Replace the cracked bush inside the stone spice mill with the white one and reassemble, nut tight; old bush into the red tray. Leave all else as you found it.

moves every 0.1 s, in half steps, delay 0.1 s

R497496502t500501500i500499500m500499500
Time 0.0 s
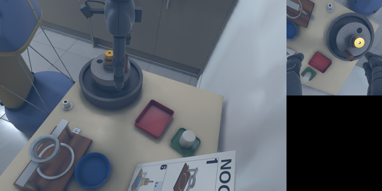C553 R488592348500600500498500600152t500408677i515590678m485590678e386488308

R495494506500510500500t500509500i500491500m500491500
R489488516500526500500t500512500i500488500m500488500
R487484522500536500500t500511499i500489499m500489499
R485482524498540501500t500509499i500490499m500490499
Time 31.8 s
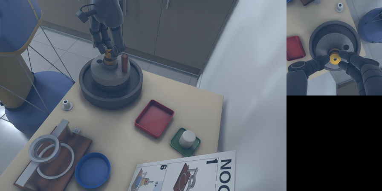C553 R477600366500600500435500576021t500477677i515521677m485522678e385484312

R498498504500544500500t500498500i500502500m500502500
R497498502500576500500t500497500i500504500m500504500e508530474
R497498500500594500500e512542463
R496498498500598500500t500498500i500502500
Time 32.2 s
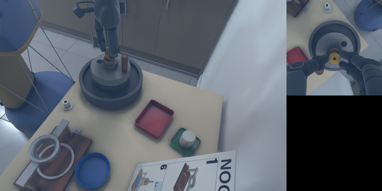C553 R477600367500600500469500595027t500474677i515523677m485524678e386486310

R496496501500598500500
R495496504500600500500
R496496505499600498500i500501501e508522484
R497498502498600501500
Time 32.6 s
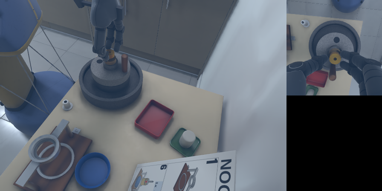C553 R477600366500600500540500592030t500472677i515525677m485526678e387491306

R497498502500598500500t500506500i500496501m500495500
R498498504500596500500i500495500
R497496502500576500500t500506500i500494500m500495500e500502500
R498496501500506500500t500502499i500499499m500499499
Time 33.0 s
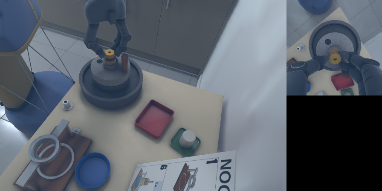C553 R477601366500600500590500544024t500476677i515522678m485523678e388494304

R498496501500438500500t500505498i500497499m500497499
R498496501500406500500t500509496i500493497m500495498
R500496500500400500500t500510496i500492497m500494498
R500496500500400500500t500510497i500491498m500493498e496492505
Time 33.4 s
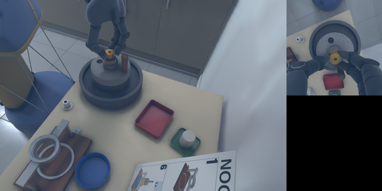C553 R477600366500600500564500577022t500478676i515522678m485522678e387491306

R498496501502400499500i500491498
R498496501500402500500
R500496503500400500500m500493498
R501494504500400500500
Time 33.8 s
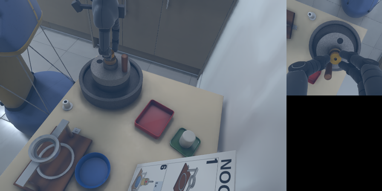C553 R477601366500600500506500600021t500478677i515522679m485522678e386488308

R501494502500408500500
R500492503502420499500e496492505
R498494501502450499500e499500498
R498496501499480498500
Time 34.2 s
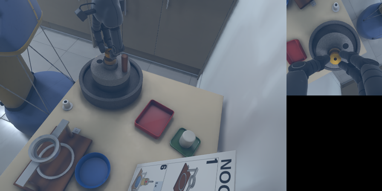C553 R478600366500600500439499579021t500478677i515522678m485522678e385484312

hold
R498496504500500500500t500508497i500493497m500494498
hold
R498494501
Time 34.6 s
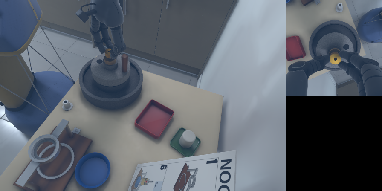C553 R478600366500600500435500576021t500478677i515522678m485522678e385483312

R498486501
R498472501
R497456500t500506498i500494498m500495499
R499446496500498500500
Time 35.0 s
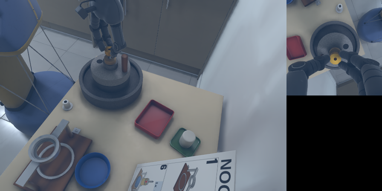C553 R478596366500600500435500576020t500479676i515521678m485521678e384483312

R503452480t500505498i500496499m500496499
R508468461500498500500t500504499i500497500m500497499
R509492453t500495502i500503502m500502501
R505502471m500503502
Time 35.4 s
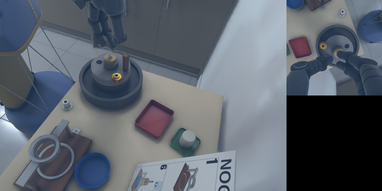C553 R479588360500600501434499575006t500486674i515515676m485516676e380480313

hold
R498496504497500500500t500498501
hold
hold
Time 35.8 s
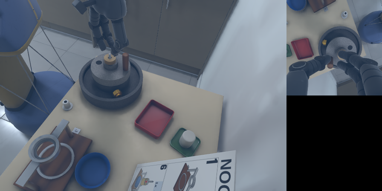C553 R480589358500600500434500575016t500480676i515519678m485519678e379480313

hold
Rt500499500m500501500
R496498505500502500500t500491500i500509500m500509500
R496500511t500483500i500518500m500518500
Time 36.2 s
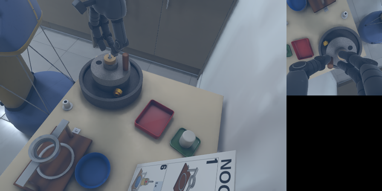C553 R480589358500600500434500576017t500479677i515519678m485519678e379480313

R495502514500504500500t500480500i500520500m500520500
R494504515500504500500
R493506518500504500500
R493508520500504500500
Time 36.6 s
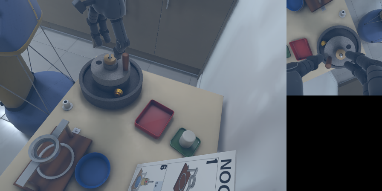C553 R479590360500600500436500577057t500459677i515539678m485539678e380480313

R494508522500504500500
R493506520500504500500
R493506518500504500500
R494504515
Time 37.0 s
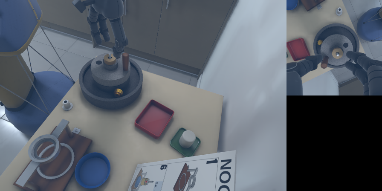C553 R478593364499600500439500579060t500458677i515540678m485540678e382481313

R495502514502504499500
R496500511
R496498505500502500500
hold
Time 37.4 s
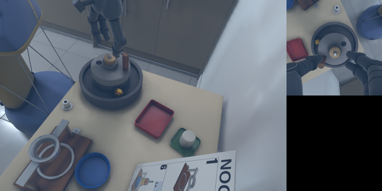C553 R477594366500600501441500581060t500458677i515540678m485540678e382481313

hold
R497518502
R498542501
R498562501
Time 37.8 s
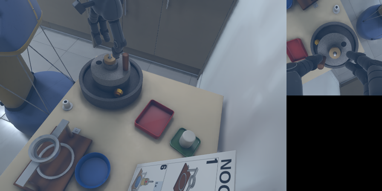C553 R477596366500600500441500581060t500458677i515540678m485540678e383482313

R500568503
R500558503
R497538502t500504500i500496500m500496500
R497516502t500512500i500488500m500488500
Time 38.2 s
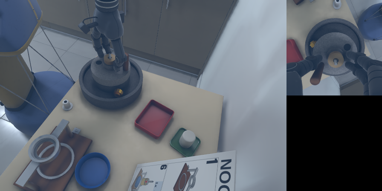C553 R478609366499600500441499581060t500458677i515540678m485540678e389487310

R497504502t500512500i500488500m500488500
Rt500501500i500499500m500499500
R498498501t500507497i500496498m500495498
Rt500519493i500487495m500486495
